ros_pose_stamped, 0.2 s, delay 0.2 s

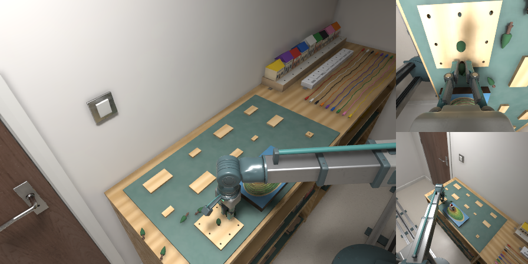R 557 482 874, 0 0 -100, 100 0 0, 14. Base. Camera 247 843 1696, 56 -48 -68, -69 -72 -7
pose: {position: {x: 0.5572, y: 0.4825, z: 0.8741}, orientation: {x: 0.708, y: 0.707, z: 0.002, w: 0.001}}
gripper: {position: 0.0142}
base: {forward: 0.0000, left: 0.0000, turn_left: 0.000}

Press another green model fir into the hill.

pose: {position: {x: 0.5583, y: 0.4683, z: 0.9483}, orientation: {x: 0.685, y: 0.729, z: 0.002, w: 0.001}}
gripper: {position: 0.0000}
